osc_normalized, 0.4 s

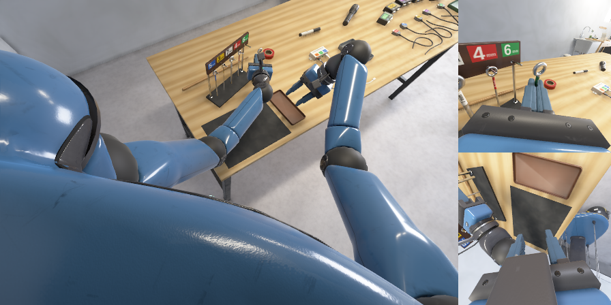R 636 13 179, -13 47 -87, -20 -88 -44, 44. L 794 219 152, 89 42 -16, 41 -91 -8, 4. Camera 85 25 772, 37 17 -91, 42 -91 0

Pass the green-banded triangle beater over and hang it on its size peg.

[0.000, 0.000, 0.000, 0.000, 0.000, 0.000, 0.06, 0.039, 0.038, -0.013, -0.196, 0.101, 0.325, 0.99]
